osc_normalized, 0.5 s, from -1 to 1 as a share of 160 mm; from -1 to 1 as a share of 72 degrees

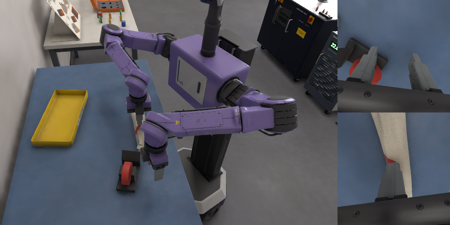R 392 2 82, 0 0 -100, -92 40 0, 0. L 482 266 125, 0 -1 -100, 24 97 -1, 56. Base. Camera 758 672 844, -45 -58 -68, -82 57 5

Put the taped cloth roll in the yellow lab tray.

[-0.001, 0.002, -0.005, -0.005, 0.002, 0.004, 1.00, 0.004, 0.035, -0.121, 0.000, -0.007, 0.067, -0.19, 0.000, 0.000, 0.000]
